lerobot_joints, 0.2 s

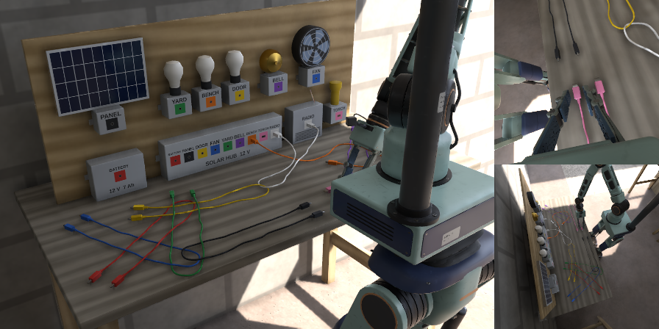R joints 66 45 27 128 7 31 -138, 302 -93 30, 1 52 -86, 100 -2 0, 32. Torso joints 405. Base. Camera -566 803 684, 75 -50 -43, -56 -83 -3
{"j1.pos": 66.3, "j2.pos": 45.5, "j3.pos": 27.3, "j4.pos": 128.4, "j5.pos": 6.8, "j6.pos": 31.3, "j7.pos": -138.1, "grip.pos": 23, "t1.pos": 405.0, "forward.pos": 0.0, "left.pos": 0.0, "turn_left.pos": 0.0}

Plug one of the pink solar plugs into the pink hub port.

{"j1.pos": 66.1, "j2.pos": 45.7, "j3.pos": 27.2, "j4.pos": 128.4, "j5.pos": 6.7, "j6.pos": 30.9, "j7.pos": -137.9, "grip.pos": 23, "t1.pos": 405.0, "forward.pos": 0.0, "left.pos": 0.0, "turn_left.pos": 0.0}
